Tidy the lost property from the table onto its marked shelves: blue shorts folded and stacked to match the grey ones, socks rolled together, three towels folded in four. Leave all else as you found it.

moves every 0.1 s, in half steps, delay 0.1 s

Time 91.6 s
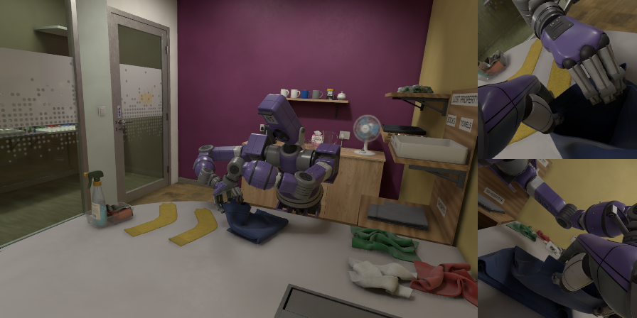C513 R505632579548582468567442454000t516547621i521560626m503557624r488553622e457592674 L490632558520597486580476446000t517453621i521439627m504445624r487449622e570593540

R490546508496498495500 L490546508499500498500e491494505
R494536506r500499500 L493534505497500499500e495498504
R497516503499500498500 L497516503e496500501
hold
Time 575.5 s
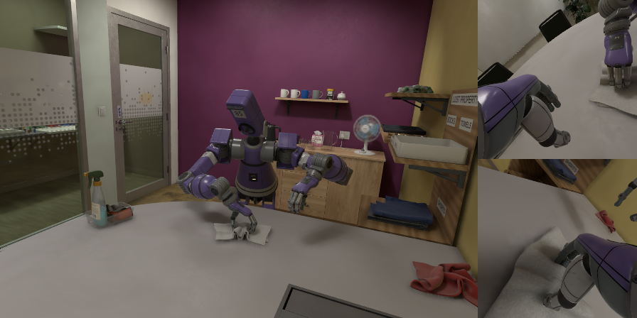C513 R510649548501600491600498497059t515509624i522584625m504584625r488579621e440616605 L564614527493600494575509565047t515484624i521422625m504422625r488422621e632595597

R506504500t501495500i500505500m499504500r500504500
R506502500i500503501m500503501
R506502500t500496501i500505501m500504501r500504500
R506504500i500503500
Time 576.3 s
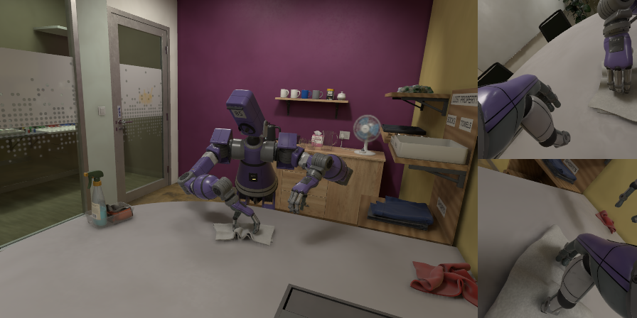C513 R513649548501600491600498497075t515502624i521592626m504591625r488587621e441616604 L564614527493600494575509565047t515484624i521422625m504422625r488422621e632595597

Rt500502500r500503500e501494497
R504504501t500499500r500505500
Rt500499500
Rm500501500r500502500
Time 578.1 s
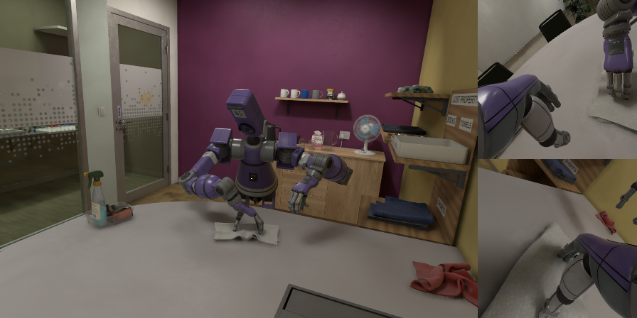C513 R516649548501600491600498497096t515490624i521603625m504603625r487600621e443615603 L564614527493600494575509565047t515484624i521422625m504422625r488422621e632594597

Rt500505501i500499500m500499500r500498500
Rt500516504i500494502m500495501r500497500
Rt500525504i500490502m500492500
Rt500519503r500498500
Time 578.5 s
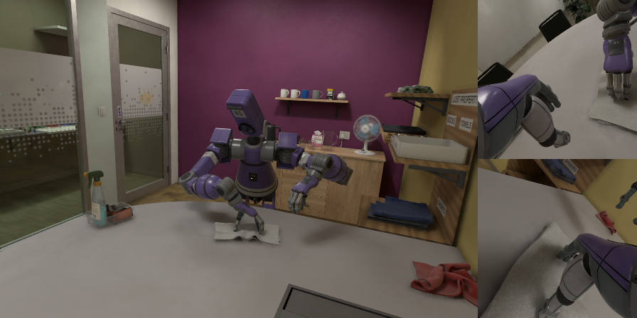C513 R516649548501600491600498497092t515493625i521599626m504602625r487599621e443615603 L564614527493600494575509565047t515484624i521422625m504422625r488422621e632594597

Rt501511501i500496501m500497500r500498500
Rt501506499i500498500m500498500r500497500
R502504499t501500499i500500499m500500501
R502496499t501496499i500502499r500498500
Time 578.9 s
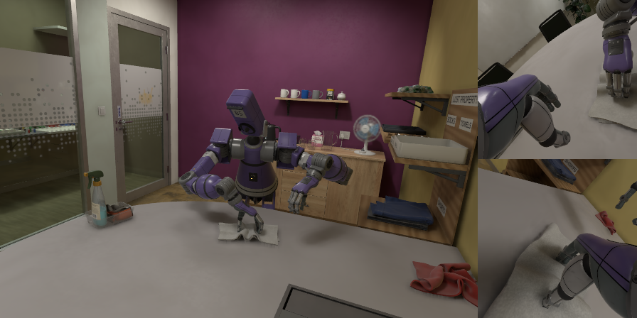C513 R516649548501600491600499497071t514509627i521593628m504596625r487597621e443615603 L564614527493600494575509565047t515484624i521422625m504422625r488422621e632594597

R501488497t501495499i500502499m500500499r500497500
R501482496500502500500t501494499i500502499m500500499
R502480495t500495499i500502499
R502480495500502500500t500488499i500506499m500505500r500508500
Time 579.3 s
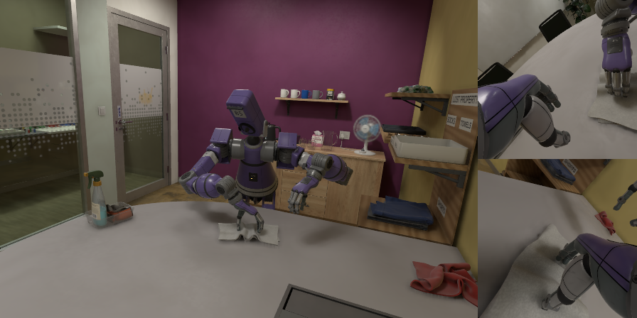C513 R516647547501600491600499496075t515504626i521595626m504596625r487593621e443614602 L564614527493600494575509565047t515484624i521422625m504422625r488422621e632594597

R501484497
Ri500504500m500504500r500507500
Rm500502500
R500500500
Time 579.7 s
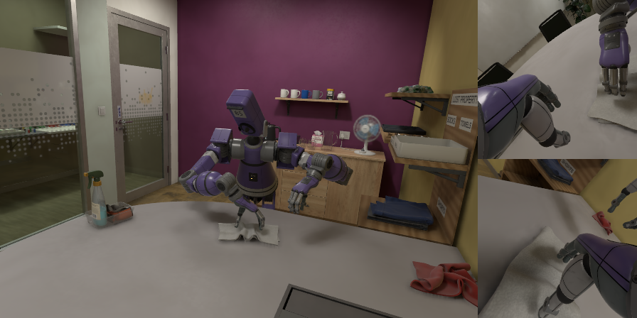C513 R517644547501600491600499495092t515493625i521601625m504600625r487601622e444613601 L564614527493600494575509565047t515484624i521422625m504422625r488422621e632594597

Rt500502500i500498500m500499500r500498500
Rt500506501i500497500m500497500
Rt500500499i500500499m500499500r500499500
Rt500503500i500499500m500498500r500499500
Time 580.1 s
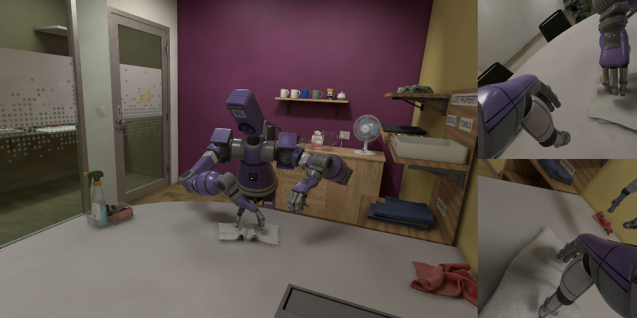C513 R517644547501600491600499495087t515496625i521598626m504599625r487600622e444613601 L564614527493600494575509565047t515484624i521422625m504422625r488422621e632594597

Rt500510501i500494501m500496500r500497500
Rt500501500i500499500m500499500
Rt500507501i500496501m500498501r500496500
R500498500t500496499i500502499m500499500r500499500
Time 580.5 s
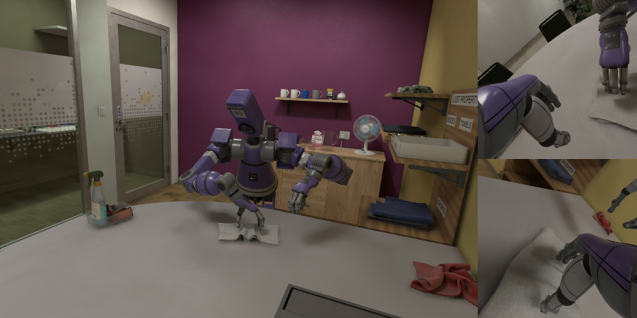C513 R517644547501600491600499495081t515501625i521596626m504597625r487597621e444613601 L564614527493600494575509565047t515484624i521422625m504422625r488422621e632594597

Rt500499500i500501500m500499500r500498500
Rt500510501i500495501m500496500
Rt500498500i500500499m500499500
Rt500501500i500499500m500499500
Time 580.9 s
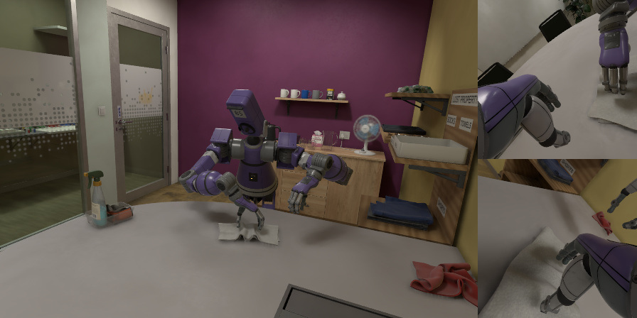C513 R517643547501600491600499495074t515505626i521594626m504594626r488595621e444612601 L564614527493600494575509565047t515484624i521422625m504422625r488422621e632594597

Rt500508500i500496501m500497500
Rt501521499i500489501m500494499
Rt500494499i500502499m500501500
Rt500488498i500505498m500503500
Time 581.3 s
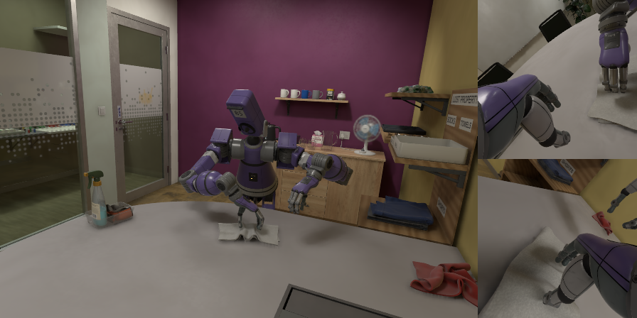C513 R517643547501600491600499495058t516516626i521587627m504590625r488595621e444612601 L564614527493600494575509565047t515484624i521422625m504422625r488422621e632594597

Rt499485499
hold
Rt500501500i500499500m500499500r500497500
Rt500507501i500496501m500498500
Rt500503500i500495500m500496500r500496500
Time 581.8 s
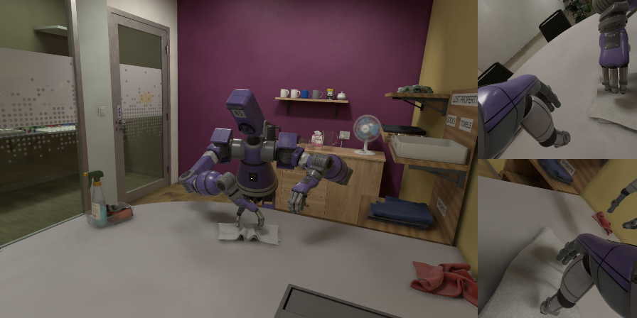C513 R517643547501600491600499495077t515501624i521594625m504594625r488593621e444612601 L564614527493600494575509565047t515484624i521422625m504422625r488422621e632594597

Rt500507500i500495500m500498500
Rt500498499i500501500
Rt500503500i500498500m500498500
Rt500509500i500492500m500495500r500497500
Rt500501500i500497500m500496500
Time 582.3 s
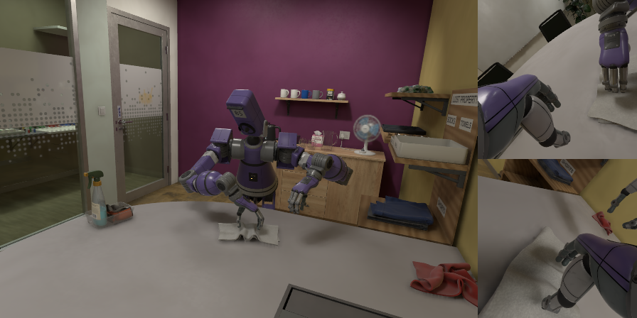C513 R517643547501600491600499495070t515505624i521590626m504591625r488590621e444612601 L564614527493600494575509565047t515484624i521422625m504422625r488422621e632594597

Rm500498500
hold
Rt500501500i500499500r500497500
R500498500t500507500i500496500m500498500
